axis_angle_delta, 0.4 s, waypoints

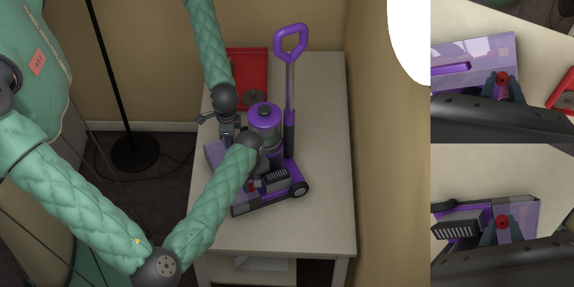R 666 -59 88, 0 0 -100, -89 -46 0, 26. L 598 129 88, 0 0 -100, 4 100 0, 26. Base. Camera 691 -1118 1652, -7 62 -78, 100 1 -8

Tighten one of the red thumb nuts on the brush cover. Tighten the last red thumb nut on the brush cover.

right position: 0.0 0.0 0.0; rotation: -0.57 0.71 0.42 0.1; gripper: 4.0
left position: 0.0 0.1 0.0; rotation: 0.41 0.36 0.84 0.1; gripper: 4.1
base: 0.0 0.0 0.0
